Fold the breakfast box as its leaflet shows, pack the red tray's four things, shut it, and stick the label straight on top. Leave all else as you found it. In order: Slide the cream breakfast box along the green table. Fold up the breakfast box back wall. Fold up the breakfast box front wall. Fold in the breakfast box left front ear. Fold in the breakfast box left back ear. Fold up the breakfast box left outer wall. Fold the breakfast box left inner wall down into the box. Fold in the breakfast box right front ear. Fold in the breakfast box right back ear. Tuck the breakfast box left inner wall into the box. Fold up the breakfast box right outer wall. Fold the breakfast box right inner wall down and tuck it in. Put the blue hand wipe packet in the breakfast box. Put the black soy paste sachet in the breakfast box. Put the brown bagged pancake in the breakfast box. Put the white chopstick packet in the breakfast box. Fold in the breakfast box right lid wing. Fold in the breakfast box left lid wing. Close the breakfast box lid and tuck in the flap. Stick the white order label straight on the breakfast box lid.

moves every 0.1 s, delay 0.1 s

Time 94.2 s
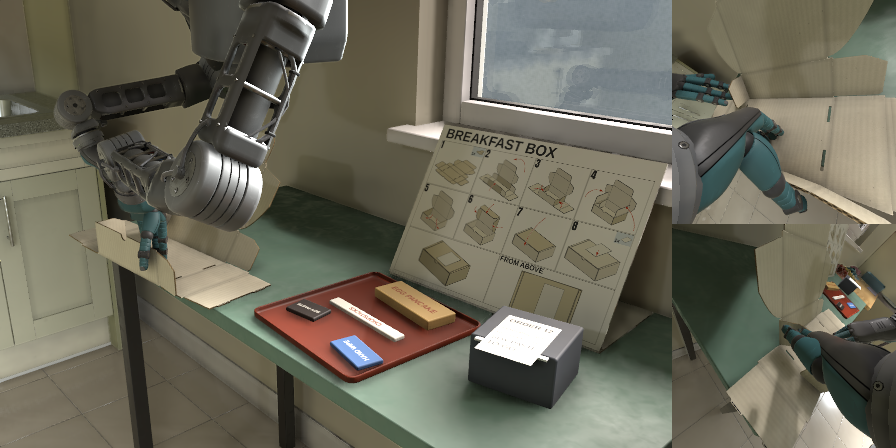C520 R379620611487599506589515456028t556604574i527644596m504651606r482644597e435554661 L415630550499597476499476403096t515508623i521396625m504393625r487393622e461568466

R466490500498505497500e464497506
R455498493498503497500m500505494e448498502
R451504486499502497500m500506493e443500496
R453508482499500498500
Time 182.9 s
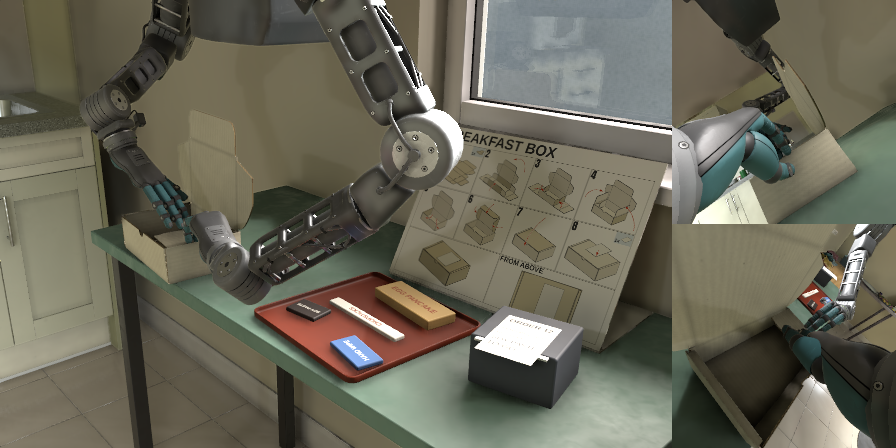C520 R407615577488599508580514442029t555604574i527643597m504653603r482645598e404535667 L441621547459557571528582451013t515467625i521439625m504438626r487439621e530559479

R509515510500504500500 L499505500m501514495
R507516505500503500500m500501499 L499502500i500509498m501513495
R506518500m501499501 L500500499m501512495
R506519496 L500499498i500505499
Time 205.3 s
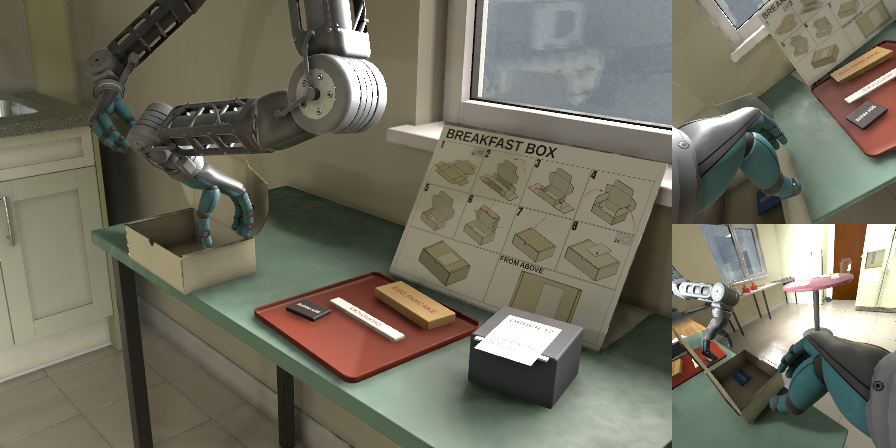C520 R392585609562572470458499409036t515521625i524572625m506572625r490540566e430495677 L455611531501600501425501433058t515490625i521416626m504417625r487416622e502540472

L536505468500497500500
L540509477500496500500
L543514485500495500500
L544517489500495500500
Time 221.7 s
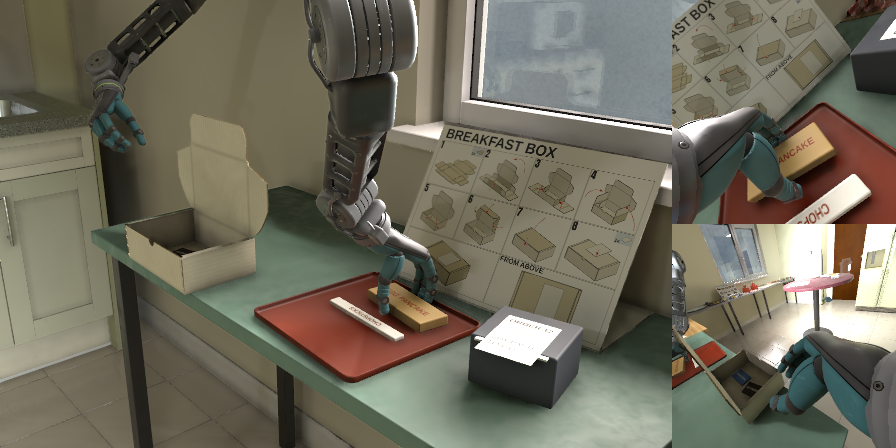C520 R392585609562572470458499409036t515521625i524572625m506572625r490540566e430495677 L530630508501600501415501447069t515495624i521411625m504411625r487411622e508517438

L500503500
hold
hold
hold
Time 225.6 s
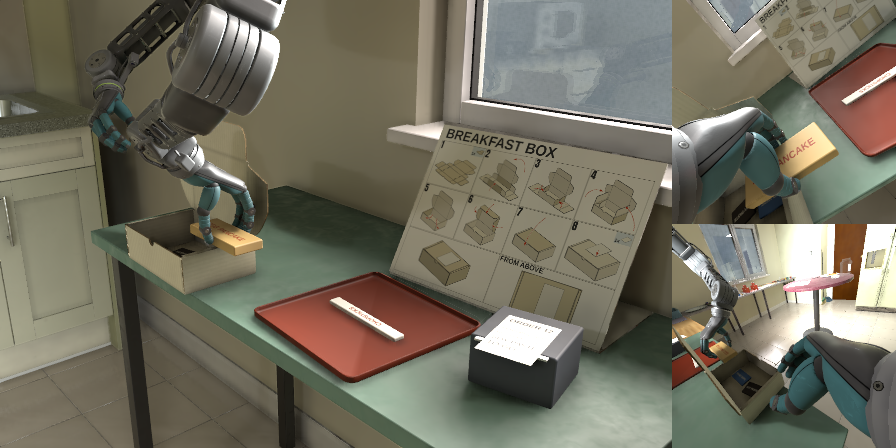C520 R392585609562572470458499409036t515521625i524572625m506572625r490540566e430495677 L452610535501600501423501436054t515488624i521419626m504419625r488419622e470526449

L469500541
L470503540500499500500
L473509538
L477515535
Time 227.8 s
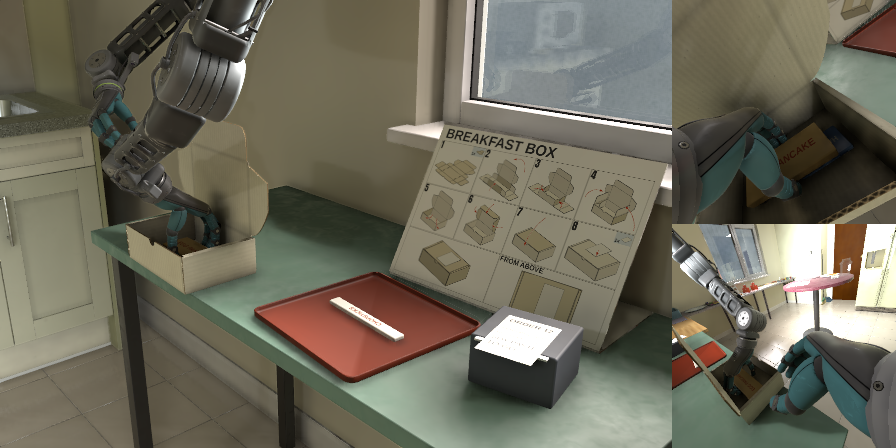C520 R392585609562572470458499409036t515521625i524572625m506572625r490540566e430495677 L432630562501600500424501435065t515494624i521413626m504413625r488413622e455536489

hold
L500499500
L500498500e505502501
L500491500m501499500e509504499
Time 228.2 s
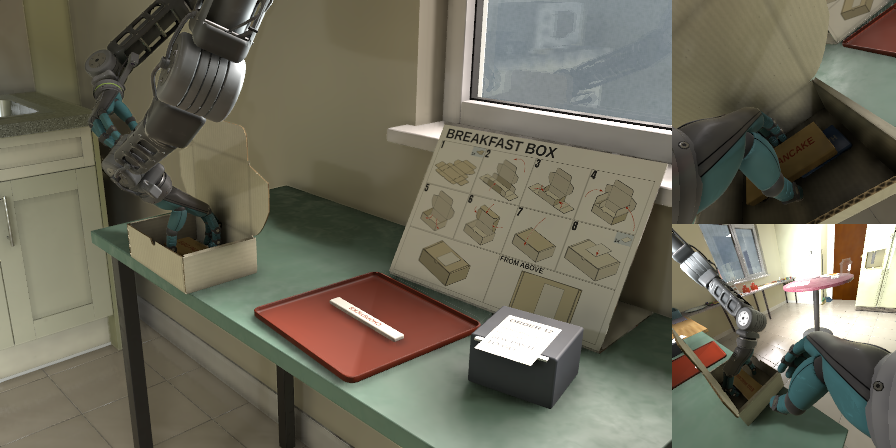C520 R392585609562572470458499409036t515521625i524572625m506572625r490540566e430495677 L432630562501600500424501435073t515497624i522411626m504408625r488410622e456537489

L500484500m501502500
L501474497
L503468493m500502500
L509470485
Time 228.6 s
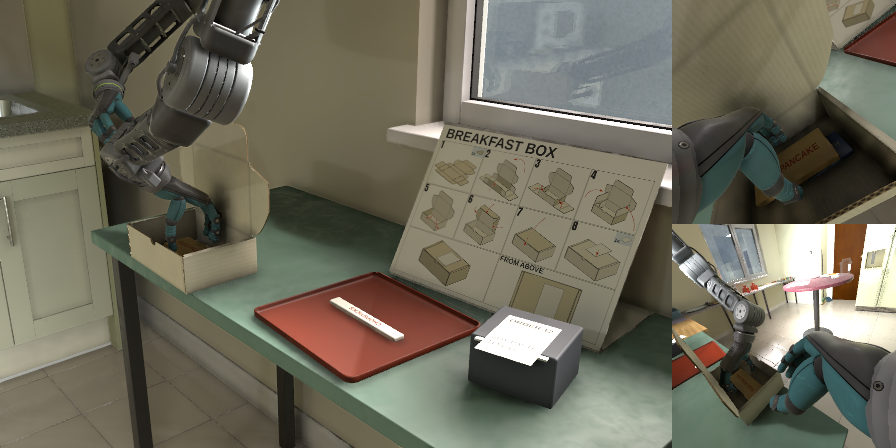C520 R392585609562572470458499409036t515521625i524572625m506572625r490540566e430495677 L432623562501600501424501435072t515497624i522411626m505409625r488410622e458537485

L515475476
L522483467
L527491462
L531496460500501500500
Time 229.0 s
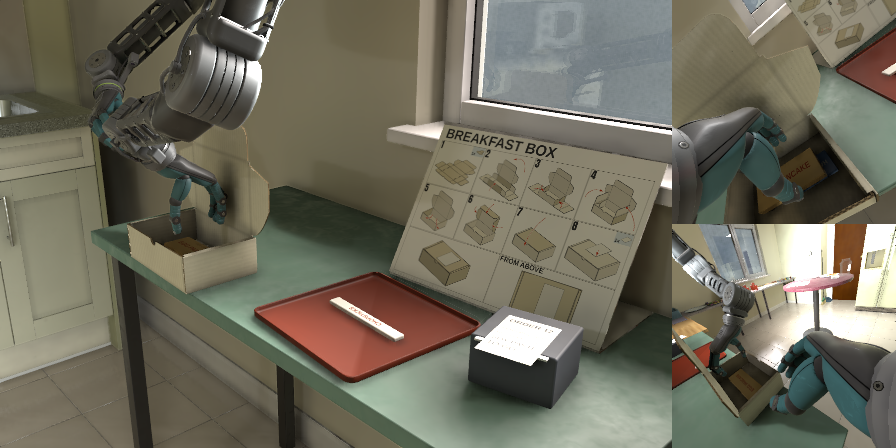C520 R392585609562572470458499409036t515521625i524572625m506572625r490540566e430495677 L438612552500600501424501435072t515497624i522411626m504410626r488410622e463536470

L532499459
L532501459500501499500
L532501460500501499500
L533501462
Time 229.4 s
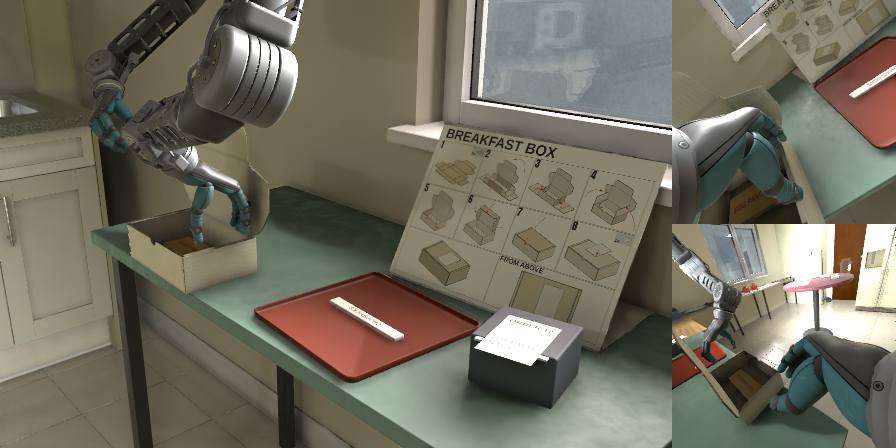C520 R392585609562572470458499409036t515521625i524572625m506572625r490540566e430495677 L452611535501600501423501436072t515497624i522411626m504410626r488410622e476531454

L535501464500501500500
L538503470500502500500
L542506477
L547508484499502500500
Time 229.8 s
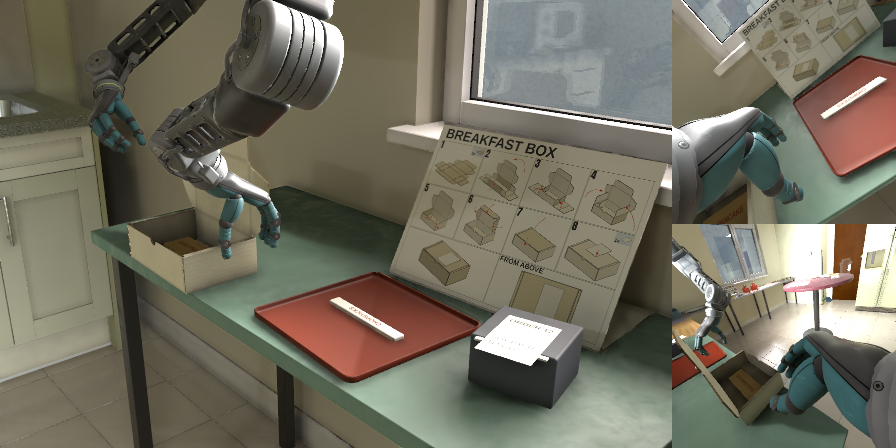C520 R392585608562572470458499409036t515521625i524572625m506572625r490540566e430495677 L467611520501600501422501437072t515497624i522411626m504410626r488410622e490524442

L549508488
L549508489500501500500
L549509488500502500500
L548510486
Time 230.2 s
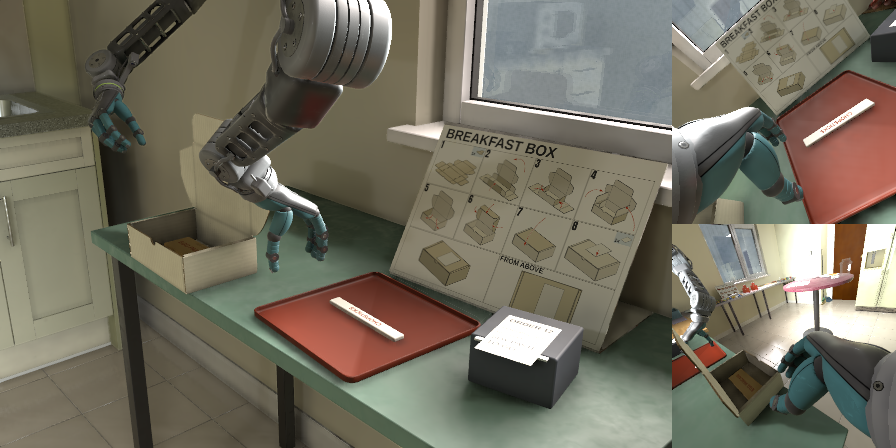C520 R392585609562572470458499409036t515521625i524572625m506572625r490540566e430495677 L488614514501600501421501439072t515497624i522410626m504410626r488410622e502518438

L546510485500501499500
L539512480
L532513477500501500500
L523511480
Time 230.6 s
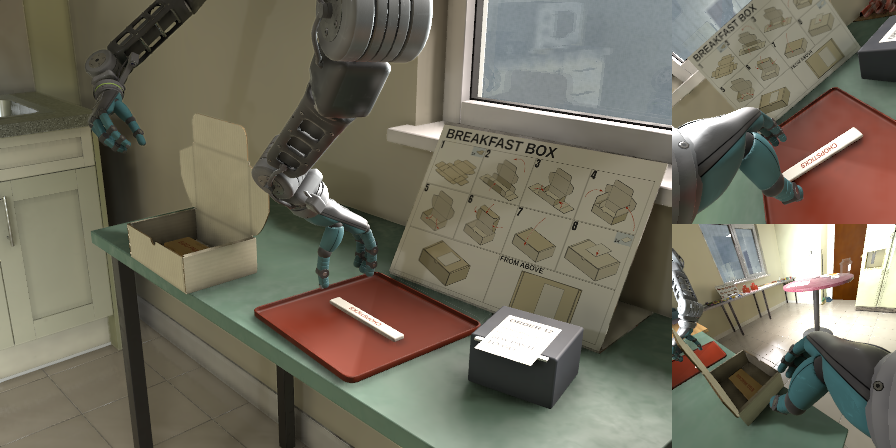C520 R392585609562572470458499409036t515521625i524572625m506572625r490540566e430495677 L508619507501600500420501440072t515497624i522410626m504410626r488410622e512512435

L515508485
L506504492
hold
hold
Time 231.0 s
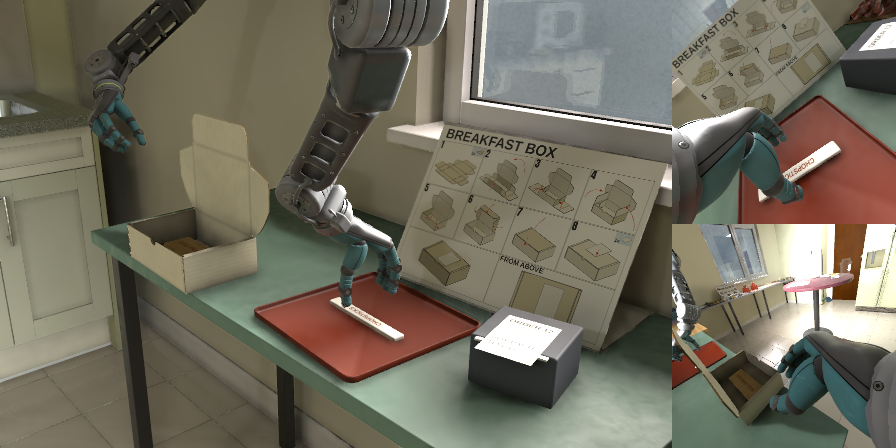C520 R392585609562572470458499409036t515521625i524572625m506572625r490540566e430495677 L515622500501600500419501441072t515497624i522410626m504410626r488410622e515509434

hold
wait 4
Lt500489500i499510500m500512500r500511500
L499501500t500488500
L499501501500499500500t500489500i500510500m500512500r500511500
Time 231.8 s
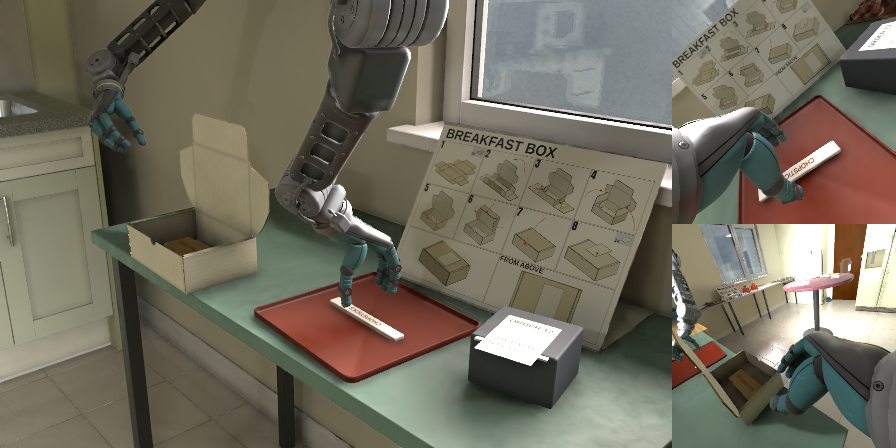C520 R392585609562572470458499409036t515521625i524572625m506572625r490540566e430495677 L515622500501600500419501441067t515495625i521413626m504412626r488412622e515509434

L499502501t500497500
Lt500498500i500504500r500504500
L500502500500499500500t500497500
L500502500t500500499m500501500
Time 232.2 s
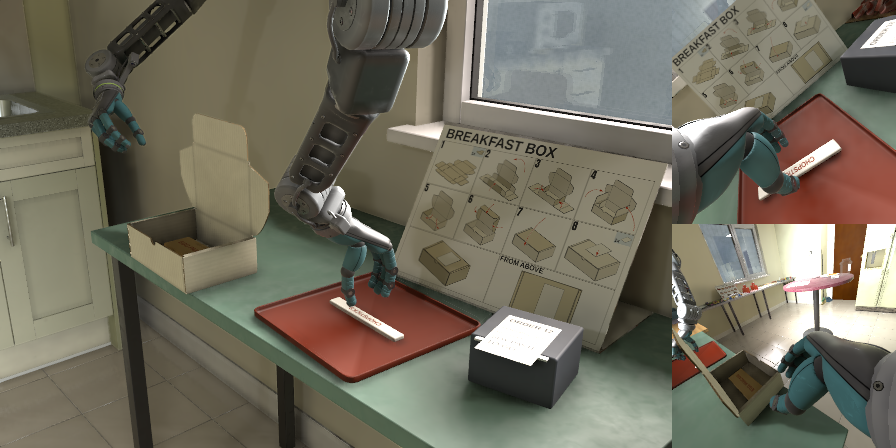C520 R392585609562572470458499409036t515521625i524572625m506572625r490540566e430495677 L515623500501600500420501440047t515485625i521423626m504424626r488423622e514509434

L499504500t500495499i500504499m500502499
L499510500t500498500i500501500m499500500
L500517500500499500500
L501518501m500499500
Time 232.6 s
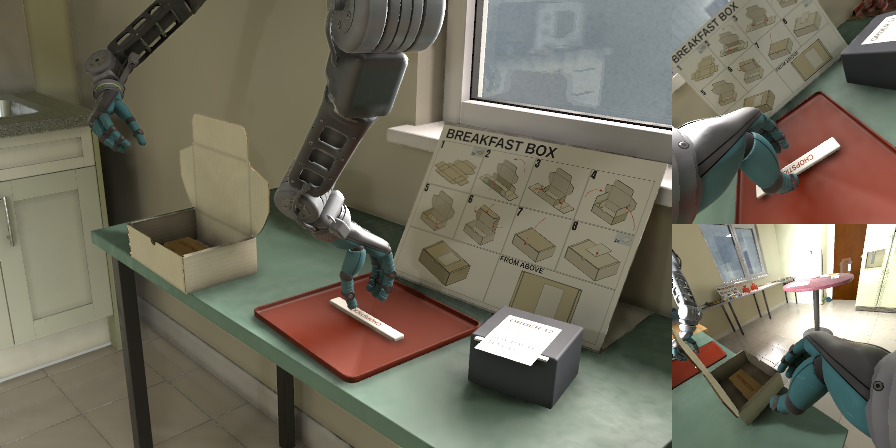C520 R392585609562572470458499409036t515521625i524572625m506572625r490540566e430495677 L514626500501600500420501439041t515481624i521426625m504425625r488424622e514511435

L500515501
L500510500
L500506500
hold
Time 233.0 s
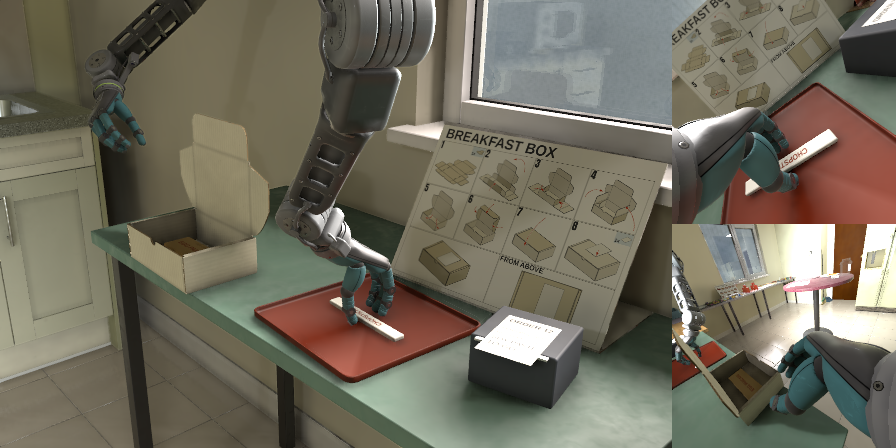C520 R392585609562572470458499409036t515521625i524572625m506572625r490540566e430495677 L514632500501600500421501439042t515481624i521425626m504424625r488424622e512515438

hold
hold
Lt500495500i500506500m500505500r500506500
hold
Li500507499m500505500r500506500
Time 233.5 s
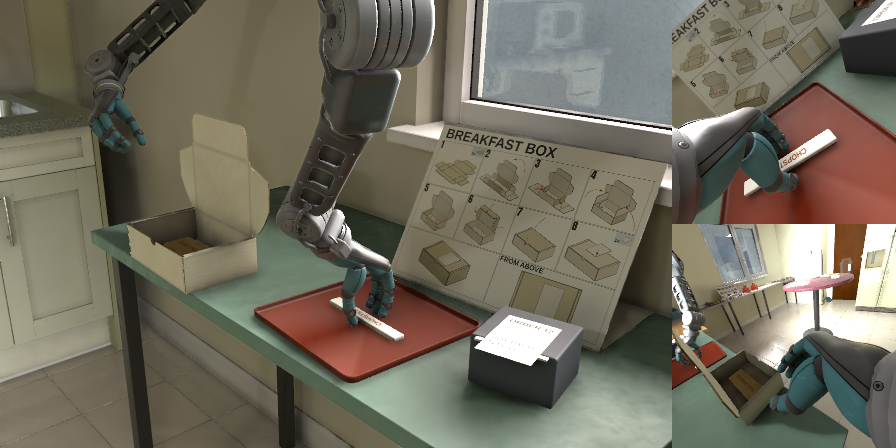C520 R392586609562572470458499409036t515521625i524572625m506572625r490540566e430495677 L515632501501600500421501439039t515480624i521427626m504427625r488427622e512515438

Lt500495500i500507499m500505500r500506500
Li500506500m500505500r500506500
Lt500495500m500505500r500506500
Lt500495500i500504500m500505500r500506500
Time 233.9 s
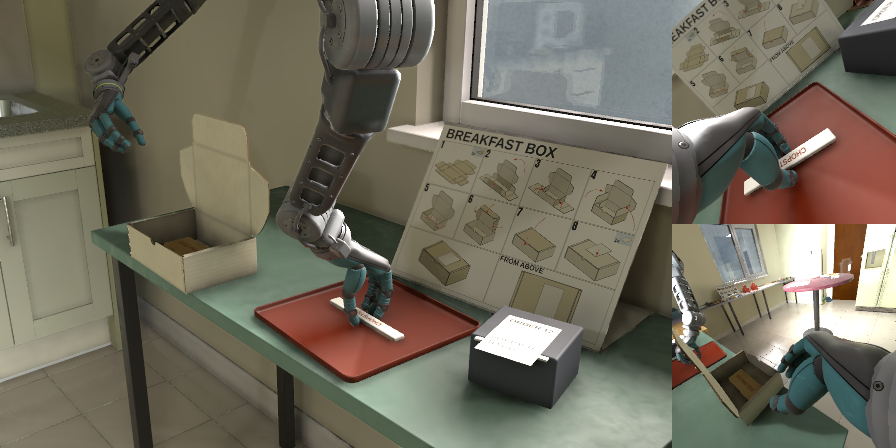C520 R392586608562572470458499409036t515521625i524572625m506572625r490540566e430495677 L514632500500600500421500439028t515477625i521435625m504433625r488435622e512515438

Lt500494500i500506500m500505500r500506500
Lt500493500i500506500m500505500r500506499
Lt500493500i500505500m500505500r500506499
Lt500498499i500501499m500505500r500506500
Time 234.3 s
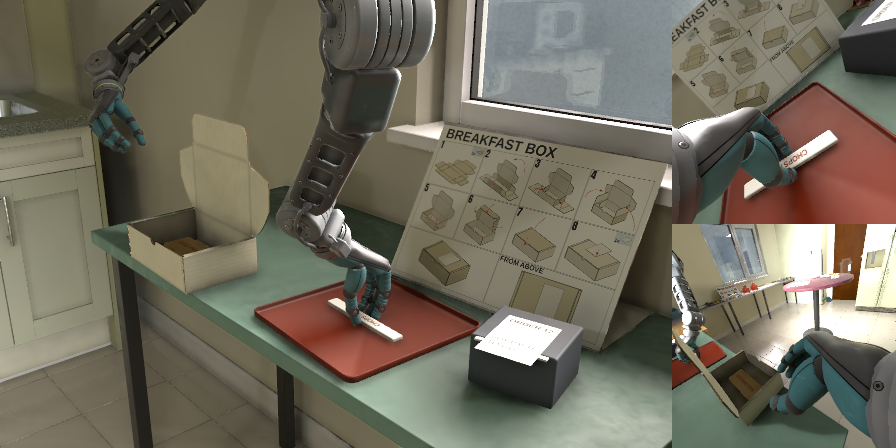C520 R392586608562572470458499409036t515521625i524572625m506572625r490540566e430495677 L514632500500600500421500439020t515474625i521440626m504439625r488442622e512515438

Lt500495499i500503499m500501500r500501500
Lt500490498i500505499m500500499r500501500
Lt501487497i500506499m500500499r500501500
Lr500501500
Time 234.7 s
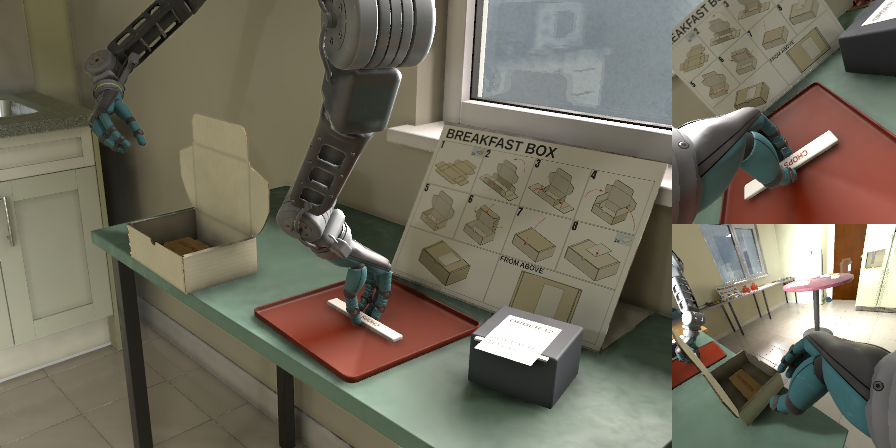C520 R392586608562572470458499409036t515521625i524572625m506572625r490540566e430495677 L514632500500600500421500439019t515474625i521441626m504440625r487444622e512515438

hold
Lr500502499
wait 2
L500498500
L499493501
L496485504t501488498i499507498m500502500r501501500
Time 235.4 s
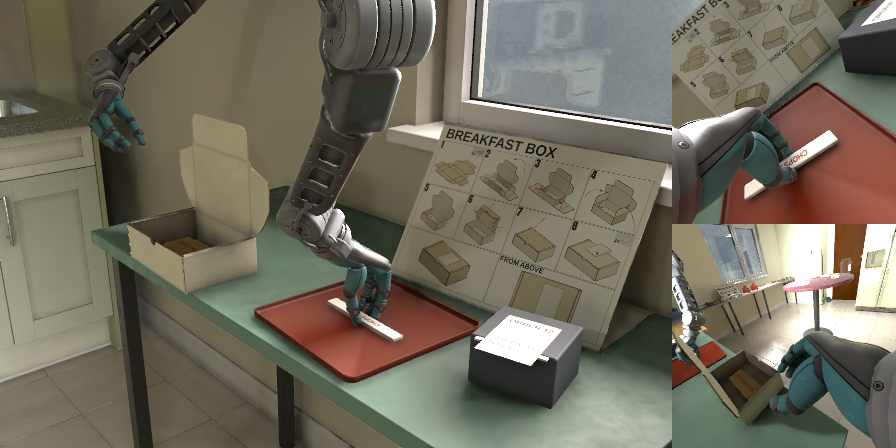C520 R392586609562572470458499409036t515521625i524572625m506572625r490540566e430495677 L514632500501600500421501439018t515473625i521441626m504440625r487444622e512515437

L491477508t500489498m500502499
L484472513i500503499r500501500
L477472517t500497499i500502499m500502499e492498495
L476480514t499501502i501501501m500503501r500504500
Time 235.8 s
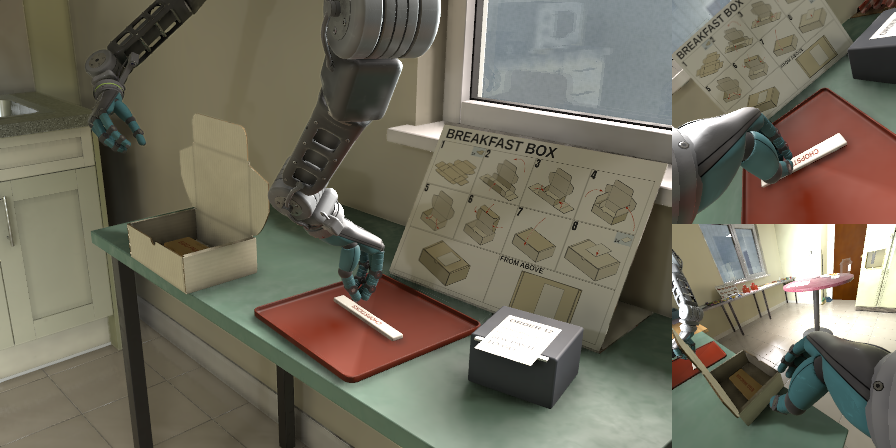C520 R392585609562572470458499409036t515521625i524572625m506572625r490540566e430495677 L511623504501600500421501439001t516461623i520448624m504443624r488446621e513512435

L486491507r500503500
Lt500500502i500502501m500503501
Lt500496500m500505500
Lt500495500
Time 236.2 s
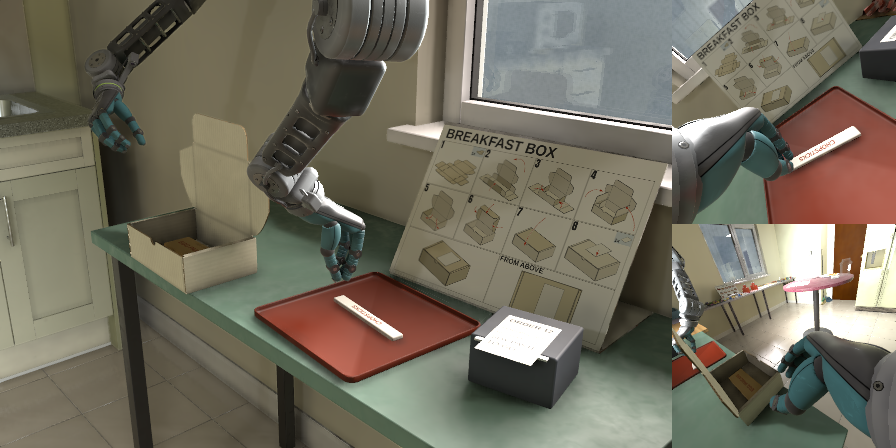C520 R392585609562572470458499409036t515521625i524572625m506572625r490540566e430495677 L504617508501600500421501439000t515462624i521449625m504445625r488449621e510512435

L500500500t500496499i500502499m500500499
L501501499t500501499i500499500m500495500r500497501
L503502498500501500500t500511500i500488501m500488501r500491500
L506504497t500519500i501479500m500485500r500481501
